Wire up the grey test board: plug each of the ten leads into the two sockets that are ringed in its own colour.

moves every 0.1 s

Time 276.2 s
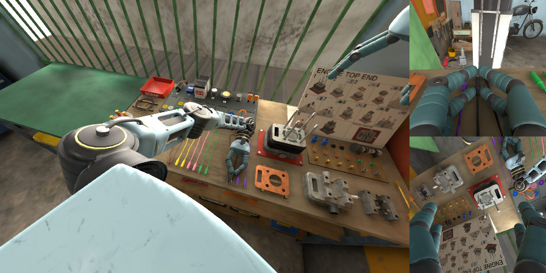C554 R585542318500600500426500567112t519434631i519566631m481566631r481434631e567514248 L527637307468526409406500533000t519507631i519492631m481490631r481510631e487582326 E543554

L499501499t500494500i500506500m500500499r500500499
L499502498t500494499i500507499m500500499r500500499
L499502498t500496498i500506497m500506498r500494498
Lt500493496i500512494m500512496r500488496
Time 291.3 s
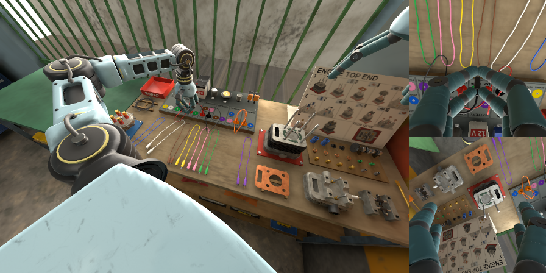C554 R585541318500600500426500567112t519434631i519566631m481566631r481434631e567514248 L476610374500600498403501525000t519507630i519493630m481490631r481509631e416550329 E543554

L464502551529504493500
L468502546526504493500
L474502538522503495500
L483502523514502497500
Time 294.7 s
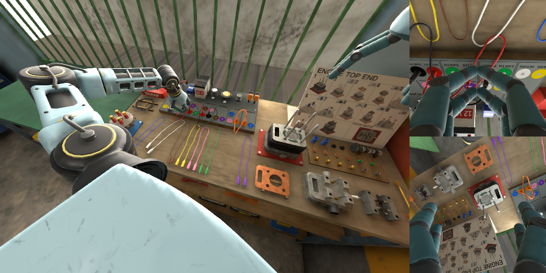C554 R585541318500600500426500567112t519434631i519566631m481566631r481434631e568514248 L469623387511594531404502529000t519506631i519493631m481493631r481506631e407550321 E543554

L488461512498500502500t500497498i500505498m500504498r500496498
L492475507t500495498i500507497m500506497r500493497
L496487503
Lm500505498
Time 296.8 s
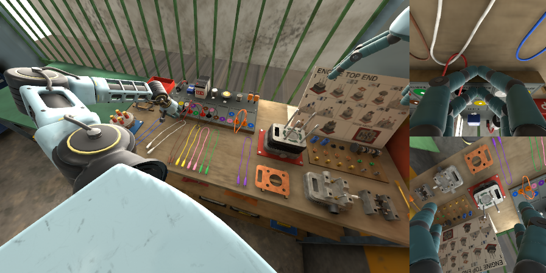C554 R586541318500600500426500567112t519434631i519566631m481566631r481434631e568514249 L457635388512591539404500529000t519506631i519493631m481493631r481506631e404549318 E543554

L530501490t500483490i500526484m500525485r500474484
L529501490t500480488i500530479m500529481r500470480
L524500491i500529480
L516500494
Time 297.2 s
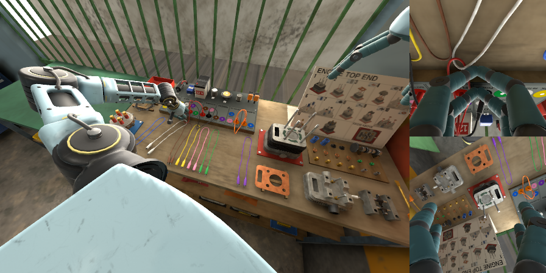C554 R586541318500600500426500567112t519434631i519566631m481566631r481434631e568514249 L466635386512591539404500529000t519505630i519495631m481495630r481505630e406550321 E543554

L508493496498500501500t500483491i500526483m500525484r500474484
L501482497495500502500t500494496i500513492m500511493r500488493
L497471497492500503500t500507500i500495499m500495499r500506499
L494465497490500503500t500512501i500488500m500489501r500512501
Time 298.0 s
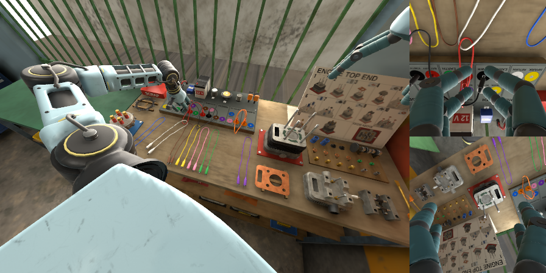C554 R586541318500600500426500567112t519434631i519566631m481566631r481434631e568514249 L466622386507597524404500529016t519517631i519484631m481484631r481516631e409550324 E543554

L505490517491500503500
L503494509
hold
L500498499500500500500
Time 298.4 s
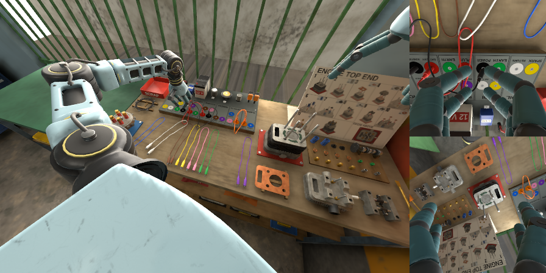C554 R585541318500600500426500567112t519434631i519566631m481566631r481434631e567514248 L467619391504599513404500529017t519517631i519483631m481483631r481516631e414551328 E543554

hold
hold
L501511502496500501500t500499500m500501500r500499500
L501522504492500503500t500497499i500505498m500506498r500494498
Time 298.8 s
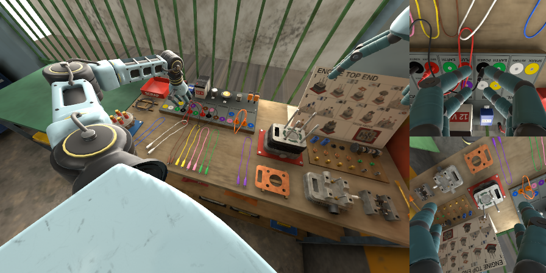C554 R585541318500600500426500567112t519434631i519566631m481566631r481434631e568514248 L468620392504599512404500529017t519517631i519483631m481483631r481516631e415551329 E543554

L500525503492500503500t500497500i500502500m500503500r500498500
L499519501t500498500i500504499m500505499r500496499
L498510499i500500501m500500501r500501501
L498503498500500500500t500498499i500503499m500504499r500496499
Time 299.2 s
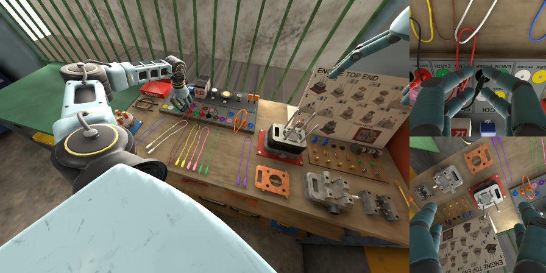C554 R585541318500600500426500567112t519434631i519566631m481566631r481434631e567514248 L467627393501600505404500529011t519514631i519487630m481488630r481513630e420553331 E543554

Lt500500501i500499501m500498501r500501501
L500499499t500497501i500503501m500504501r500496501
Lt500497501
Lt500495500i500504500m500505500r500495500
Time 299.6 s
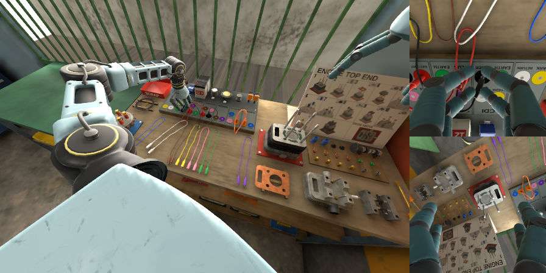C554 R585541318500600500426500567112t519434631i519566631m481566631r481434631e568514248 L467627393502600505404500529007t519511631i519488631m481490631r481511631e420554332 E543554

Lt500494500i500505500m500506500r500494500
Lt500494500i500505500m500506500r500494500
Lt500494500i500505500m500506500r500494500
Lt500494499i500505499m500506499r500493499
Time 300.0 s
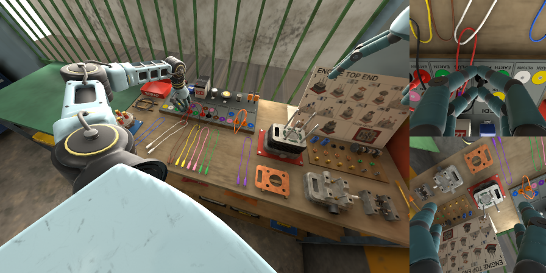C554 R585541318500600500426500567112t519434631i519566631m481566631r481434631e568514248 L467627393502600505404500529000t519506632i519492631m481494632r481507632e420554332 E543554

Li500506499
Lt500495499i500507499
Lt500500499i500503499m500502498r500498498
hold
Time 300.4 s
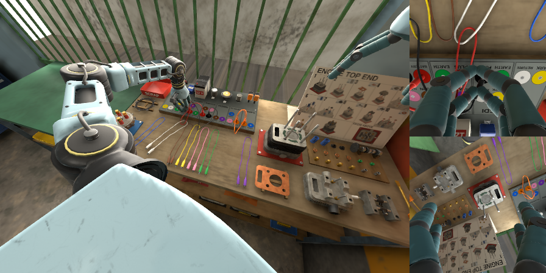C554 R585541318500600500426500567112t519434631i519566631m481566631r481434631e568514248 L467627393502600505404500529000t519505633i519492633m481493633r481506633e420554332 E543554

Li500503498
Lt500497499i500504498m500504498r500496498
Lt500496498i500506497m500506497r500494497
Li500506498
Lr500495498
Lt500496498i500506497m500506497r500494497
Li500506497
hold
Lm500507497
L500499498501501500500t500497498m500506497
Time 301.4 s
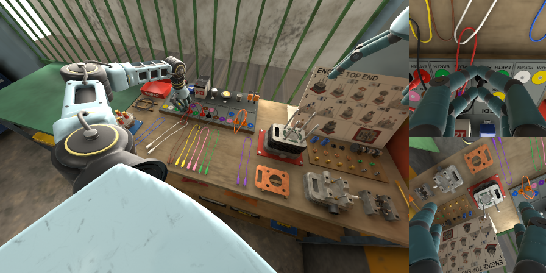C554 R585541318500600500426500567112t519434631i519566631m481566631r481434631e568514248 L467627393502600505404500529000t519505631i519493632m481494631r481506631e420554332 E543554

L499499498504504499500t500501499i500502498m500502498r500498498
L498500498507507498500t500507499i500494499m500494499r500506499
L497500497510510496500t500511500i500489500m500489500r500511500
L497501497511511495500
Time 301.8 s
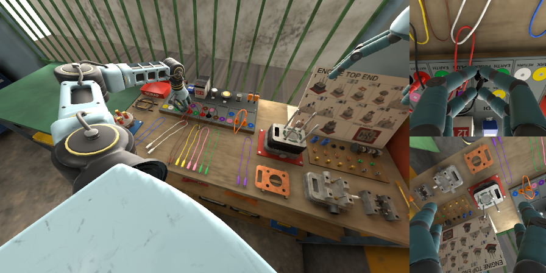C554 R585541318500600500426500567112t519434631i519566631m481566631r481434631e567514248 L467627393503599510406500534003t519510630i519491631m481491631r481509631e417553330 E543554

L497501497512512494500
L497500497512512494500
L498499498509509496500
Lt500499500i500501500m500500499
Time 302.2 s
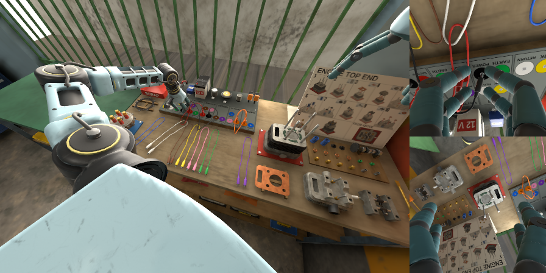C554 R586541318500600500426500567112t519434631i519566631m481566631r481434631e568514248 L466628393512597523412500547018t519517631i519483631m481483631r481517631e411551325 E543554

Li500501500m500501500
hold
hold
hold
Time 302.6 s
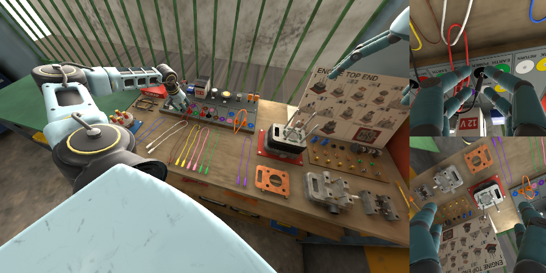C554 R585541318500600500426500567112t519434631i519566631m481566631r481434631e568514248 L466628393513596524413500549016t519516631i519483631m481484631r481517631e410551324 E543554

L500500501499503500500t500498500i500505499m500504499r500495499
L502501503499507500500t500492497i500513495m500512495r500487495
L503502506498510501500t500496499i500506498m500506498r500494498
L504502506499511501500t500501501i500497501m500498501r500502501
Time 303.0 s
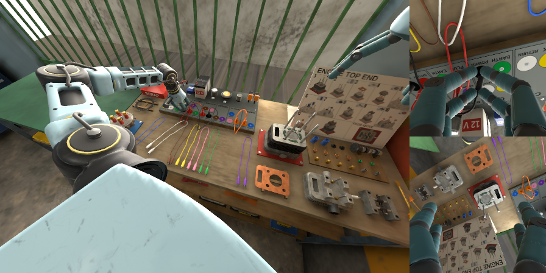C554 R586541318500600500426500567112t519434631i519566631m481566631r481434631e568514248 L467628394514597521417500555004t519511630i519491629m481491629r481509629e412551326 E543554

L503502506499510501500
L502502505499509501500
Li500498501m500497501
hold
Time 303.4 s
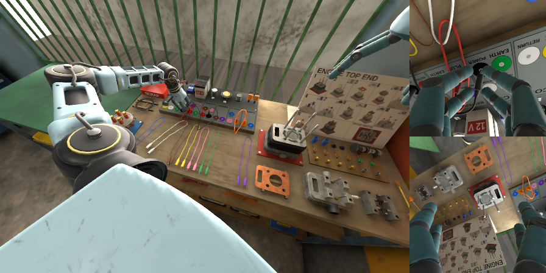C554 R586541318500600500426500567112t519434631i519566631m481566631r481434631e568514248 L467629396515597519422500563012t519514631i519486631m481486631r481514631e414552328 E543554

Lm500498501
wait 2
L502498499i500501500
L502498500t500495500i500505500m500505500r500495500
Li500505500
Lt500494500i500505500m500505500r500495500
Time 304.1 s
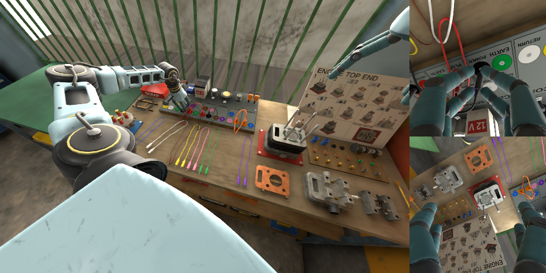C554 R586541318500600500426500567112t519434631i519566631m481566631r481434631e568514248 L468629396515597519422500563008t519512631i519488631m481488631r481512631e414553328 E543554

Lt500494500i500505500r500499500
Lt500494500i500505500m500500499
Lt500494500i500505500
Lt500494499i500506499r500500499
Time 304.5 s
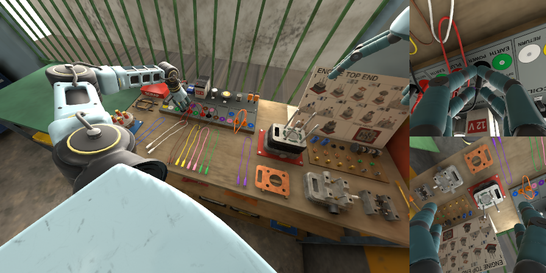C554 R585541318500600500426500567112t519434631i519566631m481566631r481434631e568514248 L468629397515597519422500563000t519505632i519492632m481489631r481511632e414553328 E543554

Lt500495499i500507499
Lt500496498i500506498m500502500r500496499
Lt500493496i500511495m500507498r500491497
Lt500492496i500512494m500508497r500490497
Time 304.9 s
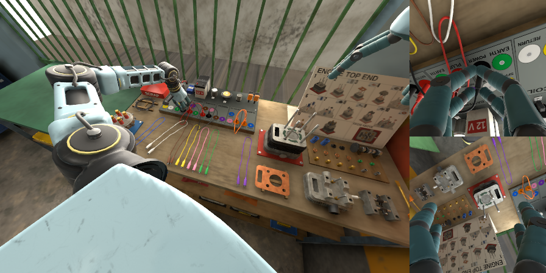C554 R586541318500600500426500567112t519434631i519566631m481566631r481434631e568514248 L468629397515597519422500563000t519504632i519492633m481489631r481510631e414553328 E543554

Lt500492496m500508497
L500498498r500492497
L499497497499500501500
L497496496498500502500
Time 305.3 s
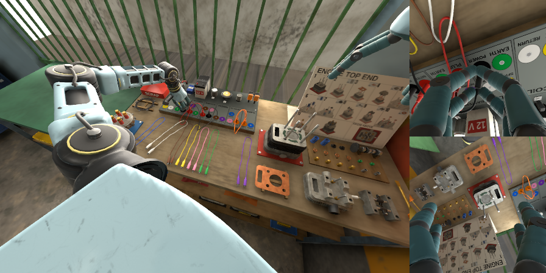C554 R586541318500600500426500567112t519434631i519566631m481566631r481434631e568514248 L468629396515597519422500563000t519504632i519493632m481490631r481509631e414552328 E543554

L496496495497500503500
L494496494497500503500
L494496493497500502500
L493497493497500502500
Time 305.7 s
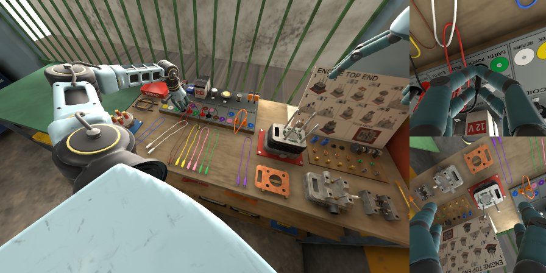C554 R585541318500600500426500567112t519434631i519566631m481566631r481434631e567514248 L466628395512598515422500563000t519504632i519493632m481490631r481509631e414552328 E543554

L493498493497500502500
L494499494497500503500
L494500495497500503500
L496501496
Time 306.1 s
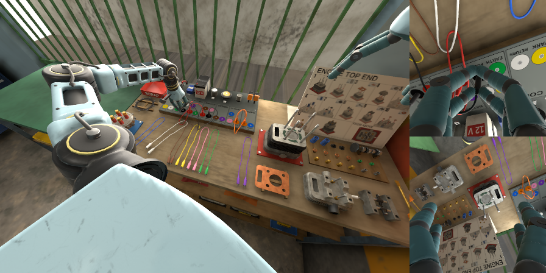C554 R585541318500600500426500567112t519434631i519566631m481566631r481434631e567514249 L464627393510599512422500563000t519504632i519493632m481490631r481508631e414552328 E543554

hold
hold
hold
L497503500500500500500
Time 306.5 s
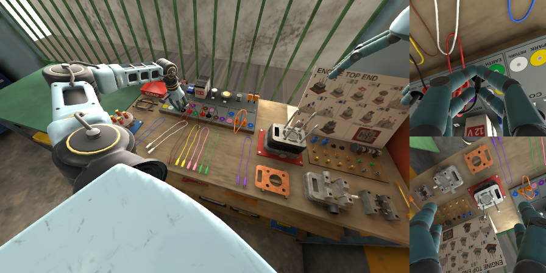C554 R585541318500600500426500567112t519434631i519566631m481566631r481434631e567514249 L463627393509599511422500563000t519504632i519493632m481490631r481508630e414552328 E543554

L496503501502500499500
L498504500503500498500
L501505498503500497500
L500504498503500498500
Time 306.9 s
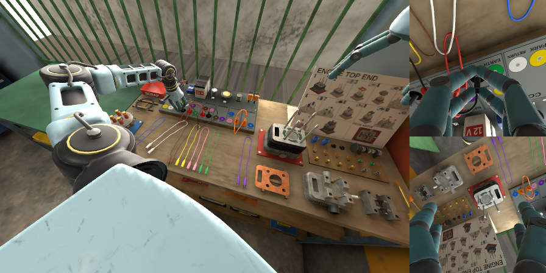C554 R585541318500600500426500567112t519434631i519566631m481566631r481434631e567514249 L463628394511598514422500563000t519504632i519493632m481490631r481508630e413552327 E543554

L499504498502500498500
L498503499t500495498i500507497m500504499r500496499
hold
Lt500496498
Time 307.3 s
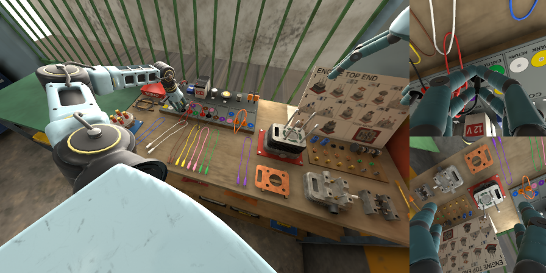C554 R585541318500600500426500567112t519434631i519566631m481566631r481434631e567514249 L463628394513598516422500563000t519504632i519492632m481490631r481509631e412551326 E543554

Li500507496
hold
hold
L499501499t500498498i500505497m500503499r500497499
L499500499499500501500t500504499i500500499m500501500r500500499
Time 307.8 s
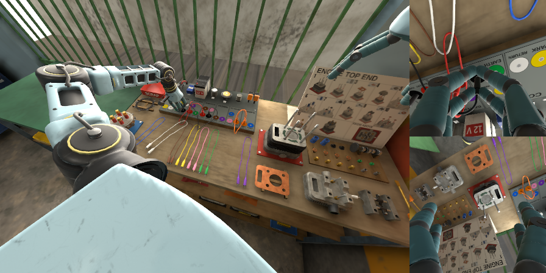C554 R585541318500600500426500567112t519434631i519566631m481566631r481434631e567514249 L463628394513598516422500563000t519504631i519492632m481490631r481509631e411551326 E543554

L500498500495500505500t500510499i500494499m500498500r500503500
L501496500491500508500t500510500i500492500m500497500r500504500
L501495500491500508500i500494500m500497500r500504500
L501496499
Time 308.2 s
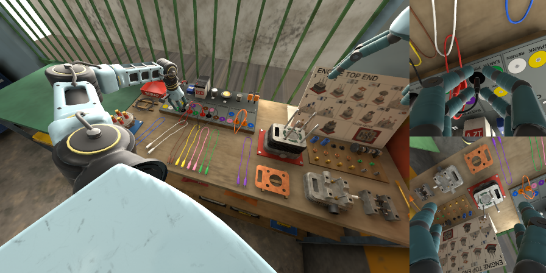C554 R586541318500600500426500567112t519434631i519566631m481566631r481434631e568514248 L463627393507599508422500563012t519515631i519486631m481487631r481512631e415553328 E543554

Lt500501500
Lt500499500
Li500501500r500500501
hold
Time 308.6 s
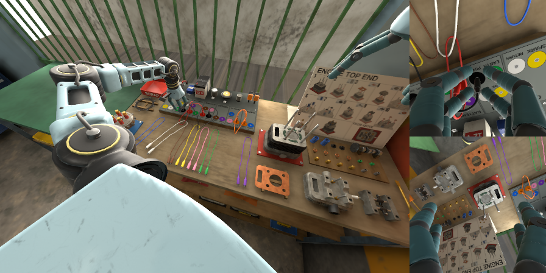C554 R585541318500600500426500567112t519434631i519566631m481566631r481434631e568514248 L463627393505600506422500563014t519515631i519485631m481486631r481514631e416553329 E543554

hold
L500499497t500499500i500501500
Lt500495500i500505500m500505500r500494500
L499499497
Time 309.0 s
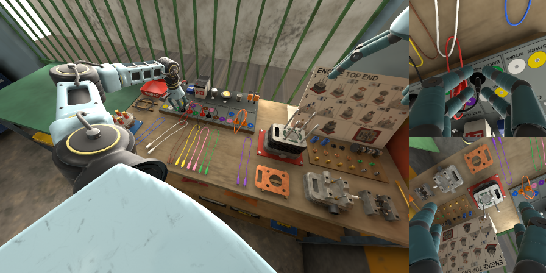C554 R585541318500600500426500567112t519434631i519566631m481566631r481434631e568514248 L463627393505600506422500563011t519514631i519486631m481486631r481514631e416553329 E543554

Lt500495500i500505500r500494500
Lt500495500i500505500r500499499
Lt500495500i500505500m500500499
Lt500499499i500501499m500502499r500496498
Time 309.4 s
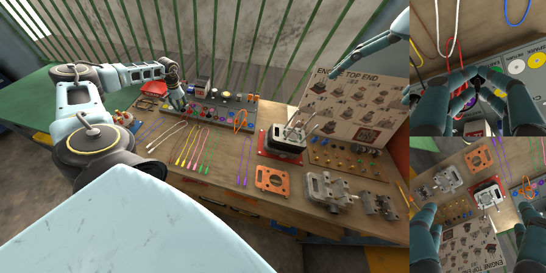C554 R586541318500600500426500567112t519434631i519566631m481566631r481434631e568514248 L463627393505600507422500563000t519506631i519493631m481489631r481510631e416553329 E543554

Lt500497498i500505497m500507497r500491497
Lt500498499i500504498m500506498r500492498
Lt500496498i500508496m500510496r500489496
Lt500499499i500503499m500506498r500494498
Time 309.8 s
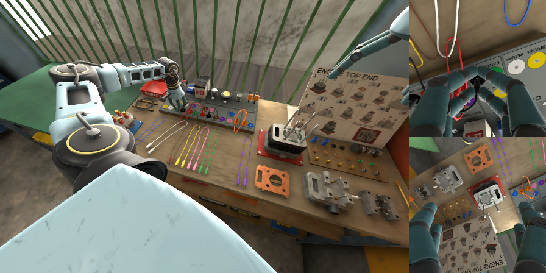C554 R585541318500600500426500567112t519434631i519566631m481566631r481434631e568514248 L463627393505600507422500563000t519507630i519493630m481490631r481508631e416553329 E543554

Lt500498499r500494498
Lt500495498i500507497m500510496r500489496
Lt500493497i500511495m500514494r500486493
L500500498501500499500i500510496m500513495r500487494
L500502499502500498500t500495498i500509496
L500503499503500498500m500512495r500488495
L500505499503500498500i500508496
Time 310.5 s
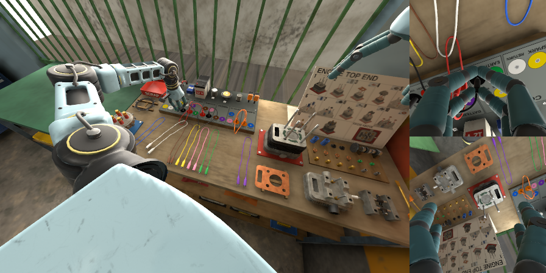C554 R585541318500600500426500567112t519434631i519566631m481566631r481434631e568514249 L463627393507599508422500563000t519506630i519494630m481490631r481508631e415552328 E543554

L500507499503500498500m500511495r500489495
L499508500502500498500t500495498
L499509500502500498500
L499509500m500511496
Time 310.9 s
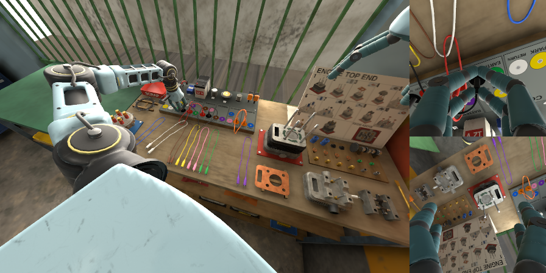C554 R585541318500600500426500567112t519434631i519566631m481566631r481434631e567514249 L463629394510599512422500563000t519506630i519494630m481490631r481507631e414552328 E543554

L499510499
L499511499
hold
Lt500496499i500506498m500509497r500491497
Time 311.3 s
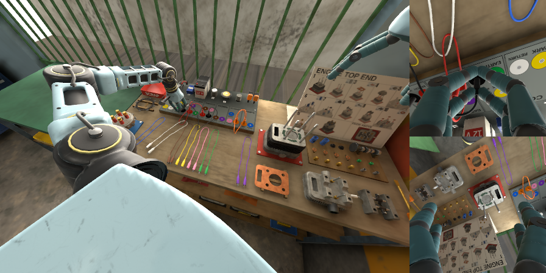C554 R585541318500600500426500567112t519434631i519566631m481566631r481434631e567514250 L463629395511598514422500563000t519506630i519494630m481490630r481508630e413552329 E543554

Lt500499500i500502499m500506499r500494499
hold
Lt500499499
Lr500494498
L499506498
L500498498t500498499
L500494497
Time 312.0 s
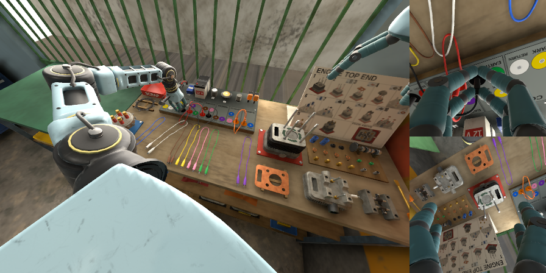C554 R585542318500600500426500567112t519434631i519566631m481566631r481434631e567514250 L463629394511598513422500563000t519507630i519493630m481490631r481508631e413552328 E543554

L500494498m500506498
hold
hold
hold
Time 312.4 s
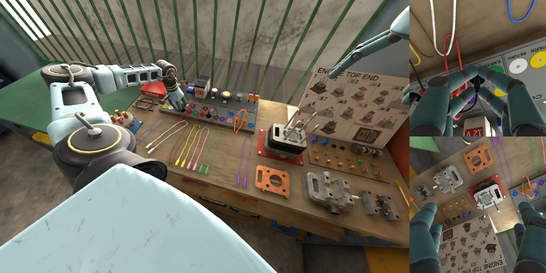C554 R586541318500600500426500567112t519434631i519566631m481566631r481434631e568514248 L463628393510599512422500563000t519507630i519493630m481490631r481508631e413552327 E543554

Lt500497499i500505498m500508497r500491497
Lt500495498i500507497m500510496r500489496
L500498498t500498499i500504498m500507497r500493497
Lt500503501i500498500m500501499r500500499
Lt500506501i500494501m500498500r500504500
Lt500506501i500494501m500497500r500504500
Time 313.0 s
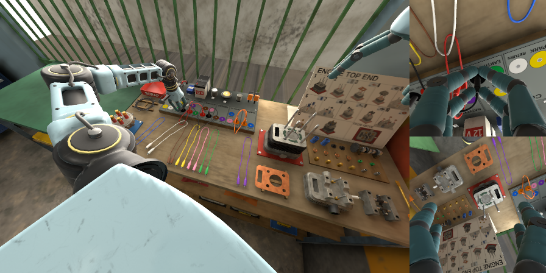C554 R586541318500600500426500567112t519434631i519566631m481566631r481434631e568514248 L463628393510599512422500563001t519509631i519492630m481489631r481510632e413552327 E543554

Lt500504500m500497500r500504499
Lm500499500r500502500
Lr500501500
hold
L500497498
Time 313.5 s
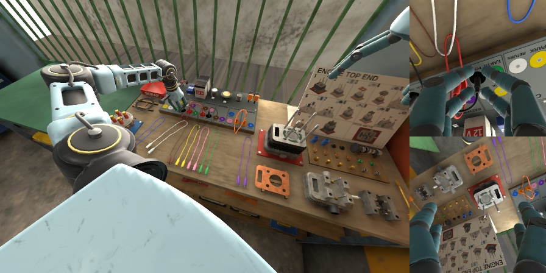C554 R586541318500600500426500567112t519434631i519566631m481566631r481434631e568514248 L463628393510599512422500563009t519513631i519487631m481487631r481513631e413552327 E543554

L500495498
L500488499
L501481497500500501500
L506469488496499503500
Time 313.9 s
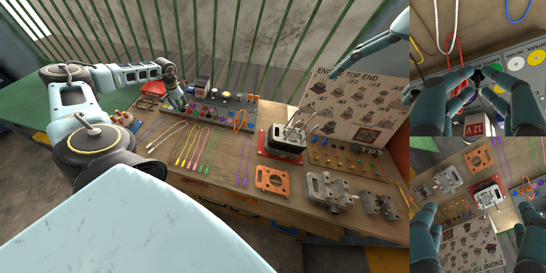C554 R586541318500600500426500567112t519434631i519566631m481566631r481434631e568514248 L463625393510599512422500563009t519513631i519487631m481487631r481513631e413551326 E543554

L513462475492497506500
L520467461487495509500
L525477451484494512500
L528488445482493513500
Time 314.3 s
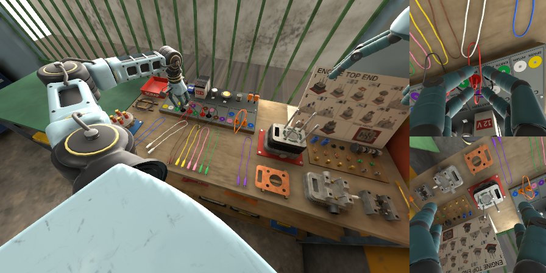C554 R586541318500600500426500567112t519434631i519566631m481566631r481434631e568514248 L467615385503600503420500560009t519513631i519487631m481487631r481513631e414551328 E543554

L529495443480492514500
L529499443480492513500e527505519
L530502443479492513500e529505518
L529504443479492512500
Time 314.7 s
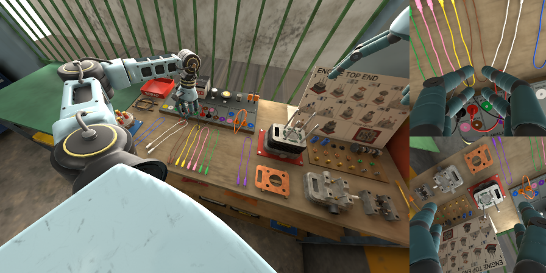C554 R585541318500600500426500567112t519434631i519566631m481566631r481434631e567514248 L476613366488598481415500552009t519513631i519487631m481487631r481513631e421552333 E543554

L529506442478492512500
L529508442478493511500
L529510443477493511500
L529513443477492510500
